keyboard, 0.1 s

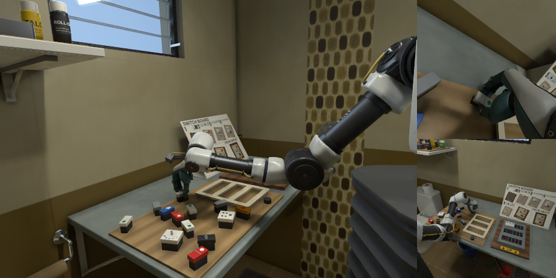R -111 351 852, -4 100 5, -58 -6 81, 20, tips 15 28 124, 24 63 126, 6 63 125, -10 41 66, -21 39 60. Base. Camera 393, -1 18 98, 100 4 0

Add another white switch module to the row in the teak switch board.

> x17 thumb 0 5 -2 index 0 -3 -1 middle -1 -3 -1
